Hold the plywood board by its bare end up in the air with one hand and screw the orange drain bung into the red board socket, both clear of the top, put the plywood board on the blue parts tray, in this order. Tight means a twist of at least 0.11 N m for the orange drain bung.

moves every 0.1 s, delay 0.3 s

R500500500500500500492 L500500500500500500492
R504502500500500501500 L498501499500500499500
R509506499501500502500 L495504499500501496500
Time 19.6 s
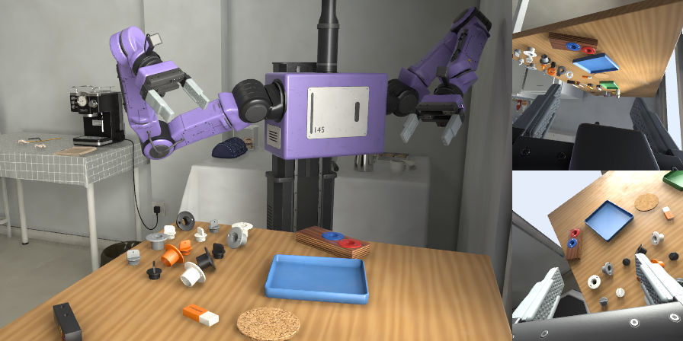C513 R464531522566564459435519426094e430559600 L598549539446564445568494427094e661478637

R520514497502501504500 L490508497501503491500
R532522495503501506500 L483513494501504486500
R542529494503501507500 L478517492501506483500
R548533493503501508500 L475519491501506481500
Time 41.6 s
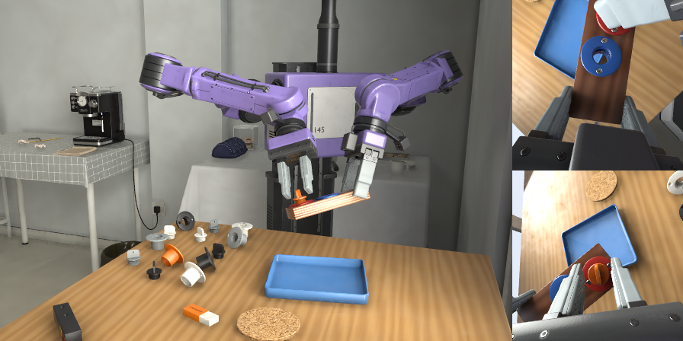C513 R521570493506575434409532528036e442512561 L550572497475592470483527595064e619510576

R501501501512496497500
R500501501516494495500
R501502501519493494500
R501502501520493494500
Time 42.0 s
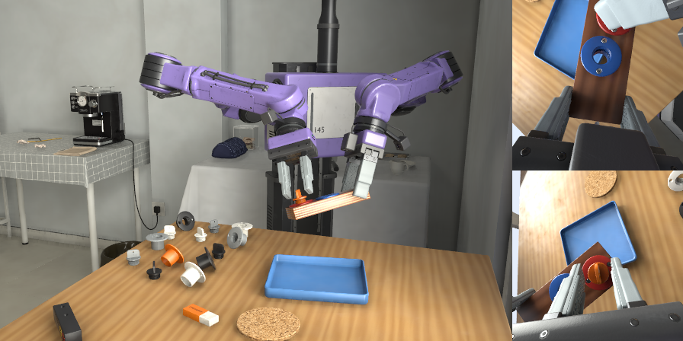C513 R522570493509579440409531528036e442512561 L550572497475592470483527595064e619510576

R502502501519493494500
R501502502519493495500
R501501502516495496500
R501500501511494497500
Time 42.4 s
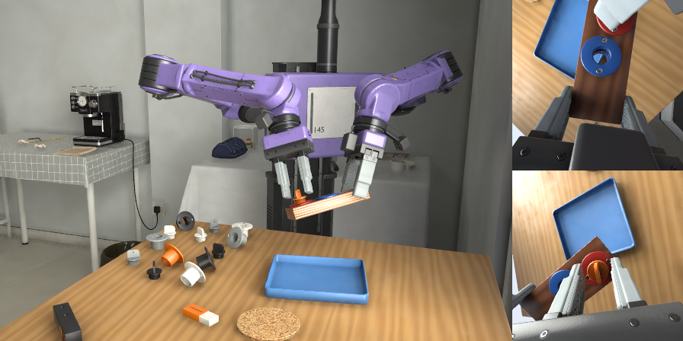C513 R522571493519590461409531527036e442513561 L550572497475592470483527595064e619510576

R501500501503486501500
R501500501496474505500
R500500501490460509500
R500500500486450511500
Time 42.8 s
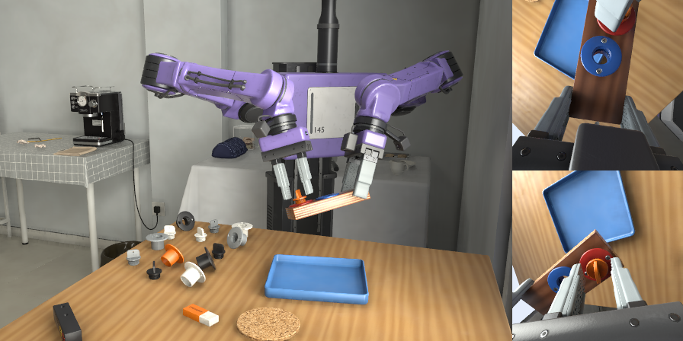C513 R522571493526594477408531523036e443512559 L550572497475592470483527595064e619510576

R500499500484445513500
R500500500483443513500
R500500500483443513500
R500500500484442513500
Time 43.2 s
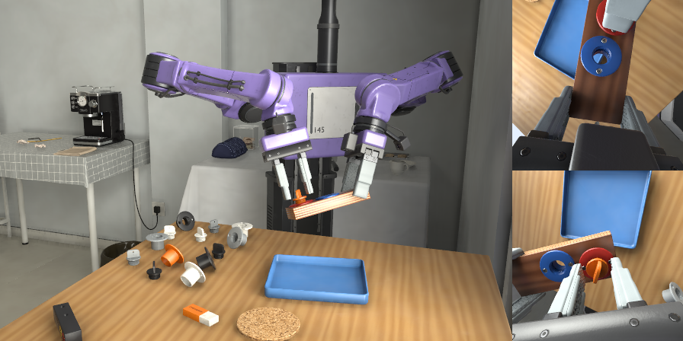C513 R522571493526594478408518466036e444511559 L550572497475592470483527595064e619510576

R500499500484442513500
R500499501484442513500
R500500501484443513500
R500500501484443513500
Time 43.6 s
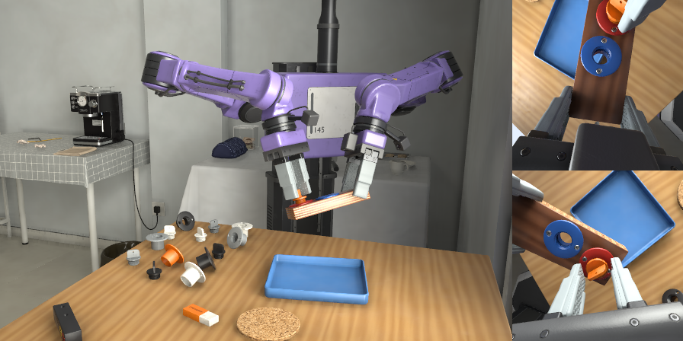C513 R522571493526594478453492412036e444511559 L550572497475592470483527595064e619510576

R501500500483443513500
R501500500483442513500
R500500500484442513500
R500499501484444513500
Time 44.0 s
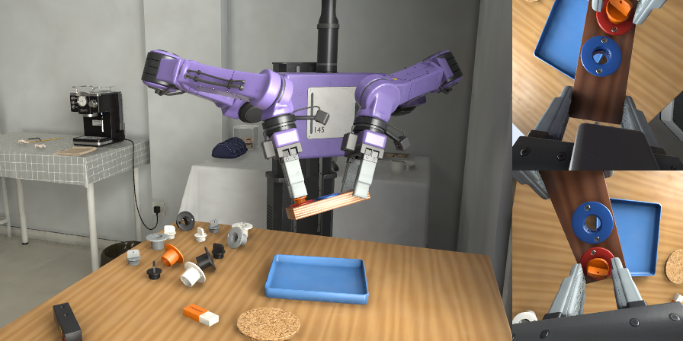C513 R522571493526594478524472407036e444510559 L550572497475592470483527595064e619510576

R500499500486451512500
R500499501489460509500
R500500500493475506500
hold
